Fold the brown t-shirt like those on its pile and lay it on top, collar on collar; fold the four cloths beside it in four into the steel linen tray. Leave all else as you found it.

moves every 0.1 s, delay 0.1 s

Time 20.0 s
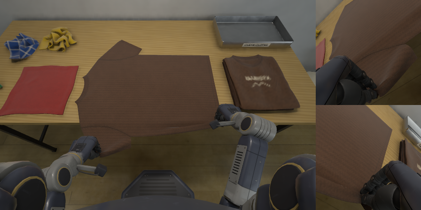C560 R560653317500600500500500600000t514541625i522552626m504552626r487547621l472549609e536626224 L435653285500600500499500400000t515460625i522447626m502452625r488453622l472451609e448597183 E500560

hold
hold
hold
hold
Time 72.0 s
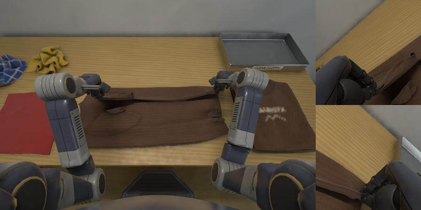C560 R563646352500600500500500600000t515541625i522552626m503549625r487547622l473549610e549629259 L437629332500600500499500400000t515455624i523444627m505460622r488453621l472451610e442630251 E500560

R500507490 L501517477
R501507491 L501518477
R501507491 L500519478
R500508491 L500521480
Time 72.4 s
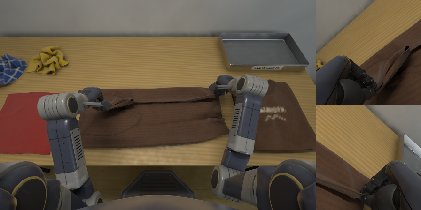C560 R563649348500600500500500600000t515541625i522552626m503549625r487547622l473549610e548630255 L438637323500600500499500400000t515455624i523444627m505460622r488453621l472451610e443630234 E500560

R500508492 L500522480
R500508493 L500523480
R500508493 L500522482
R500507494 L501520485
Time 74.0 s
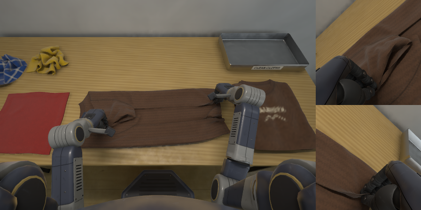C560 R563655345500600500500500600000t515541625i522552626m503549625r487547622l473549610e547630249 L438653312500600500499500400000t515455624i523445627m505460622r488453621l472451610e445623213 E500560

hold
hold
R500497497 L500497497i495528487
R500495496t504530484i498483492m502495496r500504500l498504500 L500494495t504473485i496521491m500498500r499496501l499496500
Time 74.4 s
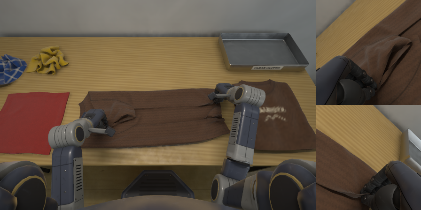C560 R563654344500600500500500600000t515541625i522552626m503549625r487547622l473549610e547630249 L438652312500600500499500400000t515455624i523445627m505460622r488453621l472451610e445623212 E500560

R500493496t502506496i499502499m501510500r499517502l497514501 L500493495t502498497i498500499m499483504r499485502l498486501
R500493497t500483500i500517500m500518501r499526502l498523501 L500493496t500521501i499486499m499473505r499476501l499479501
R500492498t500477500i500520499m500522501r500518500l500519500 L500493498t500527501i499484498m499470505r501481500l501480500
R500492498t501475501i500519499m500518500r501508498 L500493499t499529502i499483498m500481502r501491499
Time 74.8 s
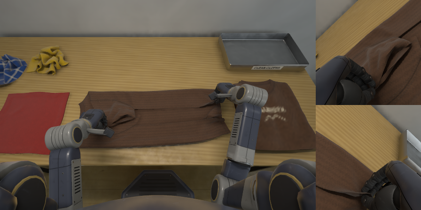C560 R563651343500600500500500600020t515530624i521565626m504565626r486569624l470569611e547630249 L438649311500600500499500400019t515468624i522434626m504436626r487432622l471431611e445622212 E500560

R500492498t500489500i500509499m500509499r501504498l502507499 L500493499t500513500i499492499m500491499r501494499l502493499
R500493497t500498500i500502500 L500493499t500503500
R501492497 L501492499i500501500
R501492497m500499500 L501492499t500498500i500501500r500499500
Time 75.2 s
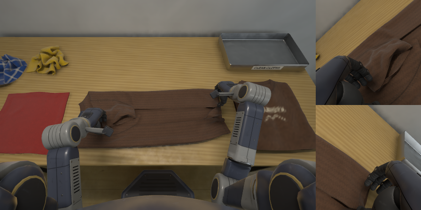C560 R564648343500600500500500600039t515520624i521574625m504574625r487573622l472576610e547630250 L438646310500600500499500400039t515481624i521426625m504427625r488426622l473424610e445623213 E500560

R500492498 L501493500
R500493498 L501494499
R501492498 L501493499
R501492497 L501492499
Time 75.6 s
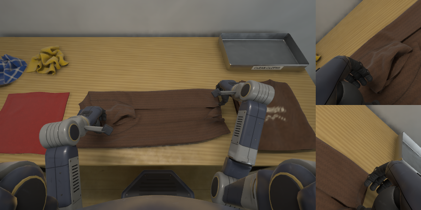C560 R564645342500600500500500600038t515520624i521574625m504573625r487573622l472576610e547630251 L438643310500600500499500400038t515480624i521426625m504427625r488426622l473424610e445624215 E500560

R501492497 L502492499
R501492497 L502493499
R501492498 L502493499
R501493498 L502493500
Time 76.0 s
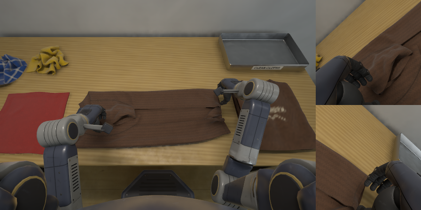C560 R564642341500600500500500600038t515520624i521574625m504573625r487573622l472576610e548630252 L439640310500600500499500400038t515480624i521426625m504427625r488426622l473424610e445625217 E500560

R501495498
hold
hold
hold
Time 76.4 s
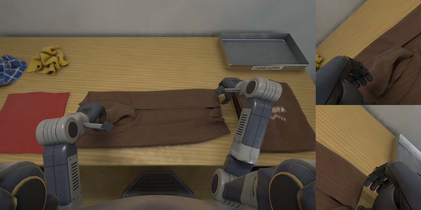C560 R565641341500600500500500600038t515520624i521574625m504573625r487573622l472576610e548630253 L440639311500600500499500400038t515480624i521426625m504427625r488426622l473424610e444625217 E500560

B500501497
B499502489
B497505477
B495507464
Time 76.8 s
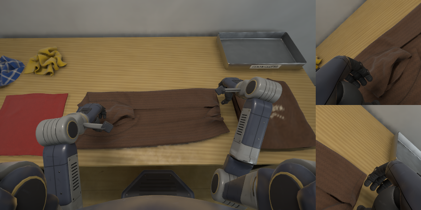C560 R565641341500600500500500600038t515520624i521574625m504573625r487573622l472576610e548630252 L439639310500600500499500400038t515480624i521426625m504427625r488426622l473424610e444625217 E500560

L499499498 B494510453
B493512444
B492513436
B491514429
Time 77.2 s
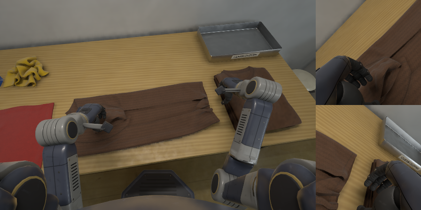C560 R565641341500600500500500600038t515520624i521574625m504573625r487573622l472576610e548630253 L439639310500600500499500400038t515480624i521426625m504427625r488426622l473424610e445625217 E500560

B491515425
B491516423
B491516424
B491516426
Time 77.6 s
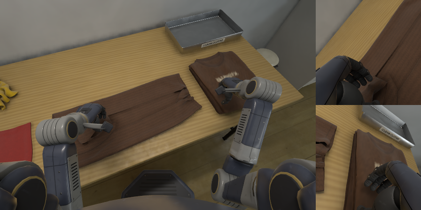C560 R565641341500600500500500600038t515520624i521574625m504573625r487573622l472576610e548630253 L439639311500600500499500400038t515480624i521426625m504427625r488426622l473424610e444625218 E500560

B492515430
B492513436
B493511444
B494509454
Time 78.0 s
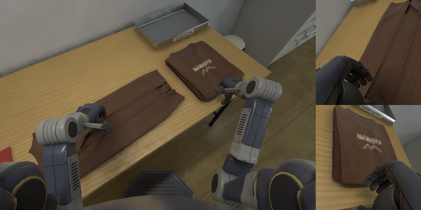C560 R565641341500600500500500600038t515520624i521574625m504573625r487573622l472576610e548630253 L440639311500600500499500400038t515480624i521426625m504427625r488426622l473424610e445625218 E500560

B496507465
B497505477
B499502490
hold
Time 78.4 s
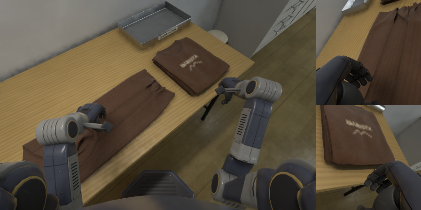C560 R565641341500600500500500600038t515520624i521574625m504573625r487573622l472576610e548630253 L440639311500600500499500400038t515480624i521426625m504427625r488426622l473424610e445625218 E500560

hold
hold
hold
hold
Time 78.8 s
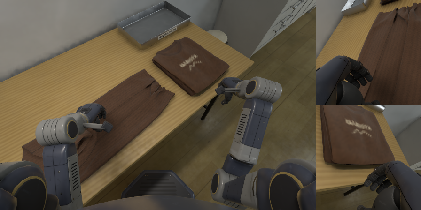C560 R565641341500600500500500600038t515520624i521574625m504573625r487573622l472576610e548630253 L439639310500600500499500400038t515480624i521426625m504427625r488426622l473424610e444625217 E500560

hold
hold
R495499500500501500500t500501500i500499500m500499500r500499500l500499500 L502499506500502500500t500499500i500501500m500501500r500501500l500501500
R489498500500503500500t500504500i500497500 L505498514500505500500t500496500i500502500
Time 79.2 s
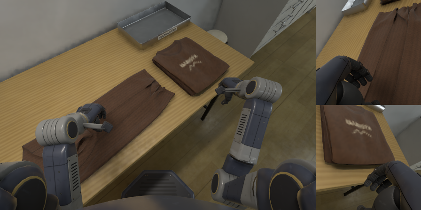C560 R564641341500600500501500600038t515520624i521573625m504573625r487573622l472576610e548630253 L440639312500600500498500400038t515479624i521427625m504427625r488426622l473424610e444626219 E500560

R483498501500504500500t500501500i500499500m500501500 L508498523500507500500t500499500i500499500m500499500
R479498502500506500500m500500501 L510498530500509500500i500501500m500500501
R474498503500507500500 L512498536500511500500m500501500
R472498503500507500500m500499500 L514498538500513500500i500501500m500501500
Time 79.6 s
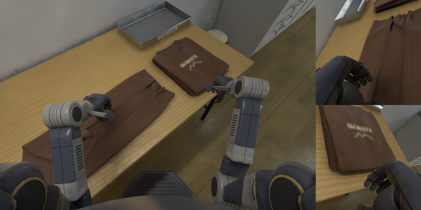C560 R555640342500600499510501600036t515522624i521572625m504573626r487573622l472575610e547630252 L444639324500600499484499401036t515478624i521428625m504427626r488427622l473425610e443630236 E500560

R471498504500507500500 L515498539501513500500
R471498504500508500500 L515498539501513500500
R472499504500508500500 L516499539500513500500
R472499505501507500500 L515499538500512500500
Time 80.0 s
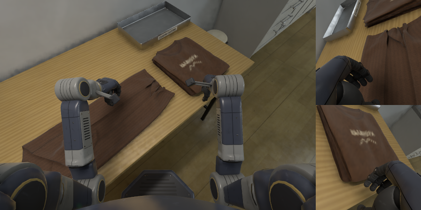C560 R543640344500600499521501598036t515521624i521572626m504572625r487573622l472575610e547630254 L451638342499600499465499406035t515478624i521428625m504428625r488427622l473425610e442630256 E500560

R472499506501507500500 L515499538501512499500
R472500506500508500500 L516499537501513499500
R472500506500508500500 L517500537501514500500
R472501506500509500500 L517500537501514500500
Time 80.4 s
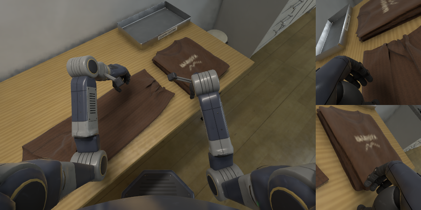C560 R530640347500600500532500595036t515521624i521572626m504572625r487573622l472575610e545629259 L458638358500600499447499415035t515478624i521428625m504428625r488427622l473425610e442625272 E500560

R473502507500510500500 L517502536501514500500
R473503508500510500500 L517504536501515500500
R473505508500509501500 L518506536501516499500
R473506508500509501500 L518508535501515499500
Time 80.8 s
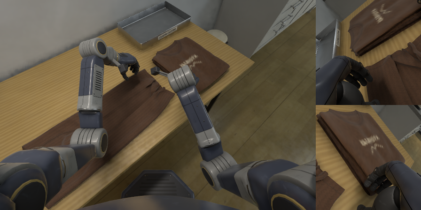C560 R518641351500600500546500589036t515521624i521572626m504572625r487573622l472575610e541627266 L466640375500600499429499430036t515478624i521428625m504428625r488427622l473425610e442617288 E500560

R476506508500509500500 L517508531501514500500
R479505507500508500500 L515507527501512500500
R484504505500506500500 L512506521501509500500
R488503503500504500500 L509504515501507500500
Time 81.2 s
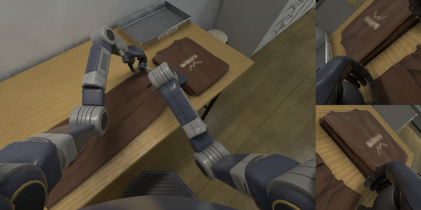C560 R509644354500600500556500583036t515521624i521572626m504572625r487573622l472575610e536624272 L472644387499600499417499444036t515478624i521428625m504428625r488427622l473425610e443606300 E500560

L505502507
R498500500
hold
hold
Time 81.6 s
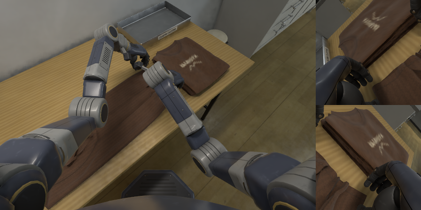C560 R507645355500600500558500582036t515521624i521572625m504572625r487573622l472575610e535623274 L473644389500600499415499447036t515478624i521428625m504428625r488427622l473425610e444604302 E500560

R501502498 L501502499
R502506498 L501506499
R502510497 L502510498
R502513496 L502513497
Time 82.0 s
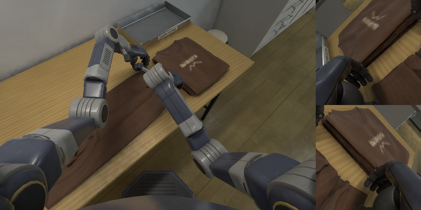C560 R508647354500600500558500582036t515521624i521572626m504572625r487573622l472575610e536624272 L474647389500600500416499446036t515478624i521428625m504428625r488427622l473425610e444604302 E500560

R501515497 L502515497
R501517498 L501516498
R501516499 L501516499
R501514499 L500514499
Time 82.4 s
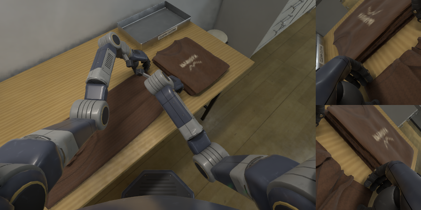C560 R508654354500600499557500582036t515521624i521572626m504572625r487573622l472575610e537625270 L474654389500600499416499446036t515478624i521428625m504428625r488427622l473425610e444605301 E500560

R500511499 L500510499
R500508499 L500508498
R500505498
Rm500501501
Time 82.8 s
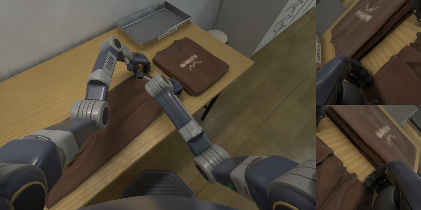C560 R508657354500600501558499582036t515521624i521573625m504571625r487573622l472575610e537626270 L474657389500600500416500446035t515478624i521428625m504428625r488427622l473425610e444605302 E500560

Rm501502501 Lt500501500
hold
Rt500504500i500496500m500497500r500496500l500497500 Lt500497500i500503500m500503500r500504500l500503500
Ri500495500m500496500r500495500l500496500 Lt500496500i500504500m500504500r500505500l500504500
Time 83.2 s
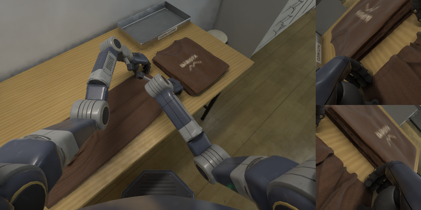C560 R508657354500600501558499582035t515522624i521572625m504571625r487572622l472574610e537626270 L474657389500600500416500446034t515478624i521429625m504429625r488428622l473426610e444605302 E500560

Rt500504500m500496500r500495500 Lt500496500r500505500
Rt500504500i500495500m500496500r500495500l500495500 Lt500496500i500504500m500504500r500505500l500504500
Rt500504500i500495500m500496500r500495500l500495500 Lt500496500i500504500m500504501r500505500l500505500
Rt501505500i500495500m500496500r500495500l500494500 Lt500496500i500504500r500505500l500505500
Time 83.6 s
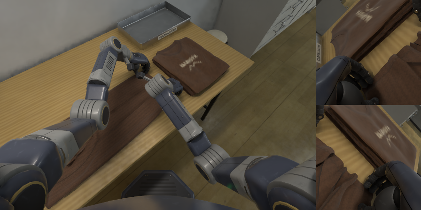C560 R508657354500600501558499582027t514525624i521568625m504566625r487565622l472568610e537626270 L474657389500600500416500446025t515474624i521433625m504434625r488435622l473431610e444605302 E500560

Rt501505500i500495500m500496500r500495500l501494500 Lt500495500i500504500m500504500r500505500l500506500
Rt500505500i500494500m500496500r500495500l501494500 Lt500495500i500504500m500505500r500505500l500506500
Rt500506500i500494500m500496501r500495500l500494500 Lt500495500i500504500r500505500l500506500
Rt500506499i500493499m500496500r500495500l500494500 Lt500494499i500505500m500504500r500505500l500506500
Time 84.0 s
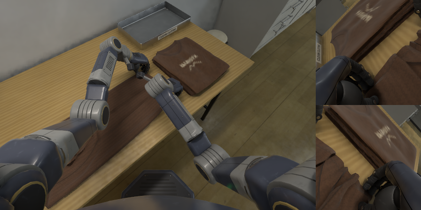C560 R508657354500600501558499582019t515528625i521564626m504561625r487559622l473561610e537626270 L474657389500600500416500446017t515470625i521437625m504439625r488441622l472439610e444605302 E500560

Rt500507499i500493499m500495500r500495500l500494500 Lt500494500i500505500m500505500r500505500l500506500
Rt501507500i500493500m500495500r500495500l500494499 L499504498t500494500i500505500r500505500l500506500
Rm500495500r500494500l500494499 Lt500495500i500506500m500505500r500505500l500506499
Rt500506500i500494500m500495500r500494500l500494500 Lt500493499i500506499m500505500r500505500l500506499
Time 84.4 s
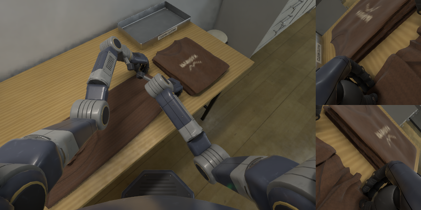C560 R508657355500600501558499582009t515533625i521558626m504556625r487553622l472553609e537626270 L474657390500600500416500446008t515465625i521441626m504443625r488447622l472446610e444605302 E500560

Rt500508499i500499499m500495500r500494500 Lt500493499i500507499m500505500r500505500l500505500
Rt500509499m500495500 Lt500493499i500507499m500505500r500505500
Rt500506499m500494500 Lt500494500m500505500
Ri500499500m500498500r500501500 Lt500493500i500501500m500505500
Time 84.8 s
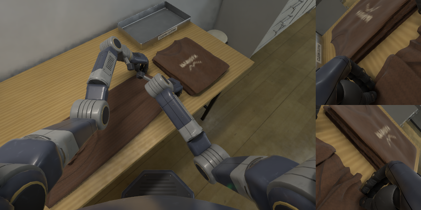C560 R508657354500600501557500582003t515536626i521557625m504552626r487547622l472549610e537626270 L474657390500600500416500446000t515462625i521446626m504449626r487453622l472451610e444605302 E500560

Rt502519493i500491497m500496497r500501500 Lt500490497i500506498m500502499
Rt504533485i499483494m501492495 Lt502475489i499515494m501507496
Rt506542477i499479490m501489494 Lt504462479i498523490m501511493
Rt505540478 Lt505459476i498525488m501513493
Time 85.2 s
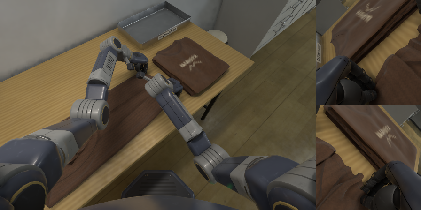C560 R508657354500600500557500582000t516540625i520554625m504552625r487548622l472549610e537626270 L474657390500600500416500446000t515460625i521447626m503450625r488453622l472451610e444605302 E500560

R501503497499502500500 L499502497t505459477
R502501495499503500500 L499500497
R503498492499504500500r500499500 L499497498500498500500
R504494490500505500500i500479491 L499493498500497500500
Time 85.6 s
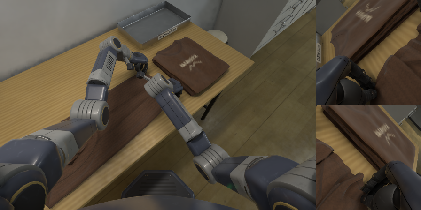C560 R509656352500600500561500580000t515541624i520555625m504551625r487548622l472549610e537626269 L474656389500600500416500445000t517459625i521447626m508450626r488453622l472451610e444606301 E500560

R504490489500506500500 L498489497500497500500
R504488489500506500500i500479490 L498487497500497500500
R503489490500506500500t505538478m501489494 L499489497500497500500
R503490491500506500500 L500490498500497500500
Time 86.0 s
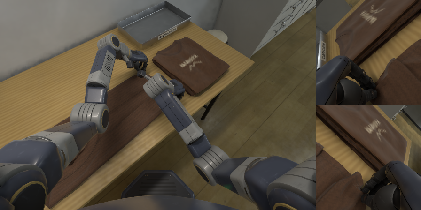C560 R510652348500600500567500574000t515542624i520555625m504550625r487547622l472549610e537626268 L473652388500600500419500442000t517459625i521447626m508450626r488453622l472451610e444607299 E500560

R503492493500505500500i499478490 L500492499
R502495495500503500500 L500494499500499501500
R501497497
hold
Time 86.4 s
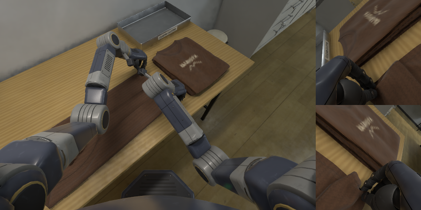C560 R511650346500600500571500570000t514549622i523557626m503545623r487547622l472549610e536626268 L473649388499600500420499440000t517459625i521447626m508450626r488453622l472451610e444608299 E500560

Rt506531481i496476489
hold
hold
hold
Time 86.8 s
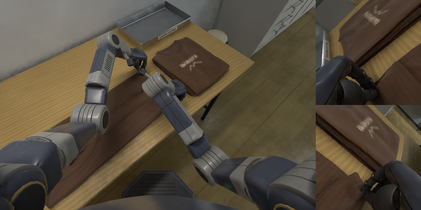C560 R511649346500600500571500570000t514549622i522557626m503545623r487547622l472549610e536626268 L473649388499600500420499440000t517459625i521447626m508450626r488453622l472451610e444608299 E500560

R500493496 L499493498
R499486494 L498486497
R497479492 L496479495
R496474489500499500500 L495474494
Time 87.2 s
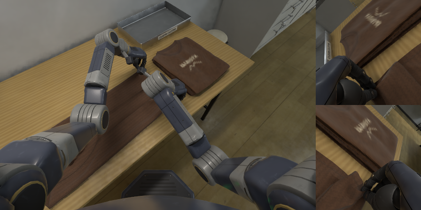C560 R510644344500600500571500570000t514549622i522557626m503545623r487547622l472549610e536625268 L472644387499600500420499440000t517459625i521447626m508450626r488453622l472451610e443608299 E500560

R494470487 L493470492
R492469486499499500500 L491468490
R490470486e487494507 L489469489
R489472486500500500500e473495496 L489472489
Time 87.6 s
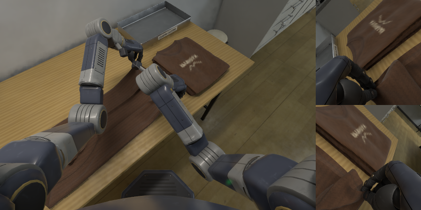C560 R507631339500600500570501572000t514549622i522557626m503545623r487547622l472549610e532624271 L468631383499600500420500440000t517459625i521447626m508450626r488453622l472451610e442608299 E500560

R488474485e462495485 L488475487
R487477484e459493481 L487476486
R488482486500500499500e467491483 L488480487
R490487489e476492488 L491486490
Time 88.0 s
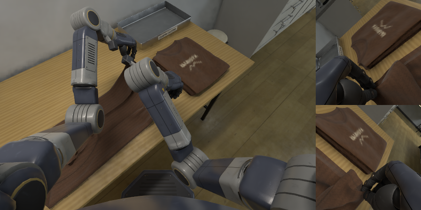C560 R501621333500600500570500571000t514549622i522557626m503545623r487547622l472549610e517621264 L463621378500600500420500440000t517459625i521447626m508450626r488453622l472451610e440608299 E500560

R495492494e486495494 L495492494
hold
hold
R501500499
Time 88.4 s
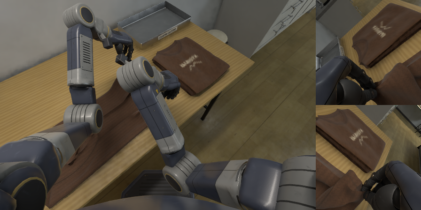C560 R500620331500600500570500571000t514549622i522557626m503545623r487547622l472549610e513620263 L462619377500600500420499440000t517459625i521447626m508450626r488453622l472451610e439608299 E500560

hold
hold
L501499498
L502499498
